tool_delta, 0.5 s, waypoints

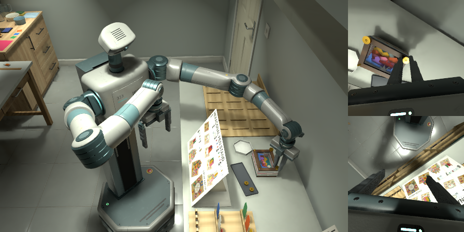R -99 891 861, 0 100 0, 71 0 71, 128. L 501 1148 883, 0 100 0, 60 0 -80, 19. Base. Camera 1227, -2 67 75, 100 3 0

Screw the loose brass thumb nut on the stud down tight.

R499500500500500500500 L500499506500500622481 B500500500
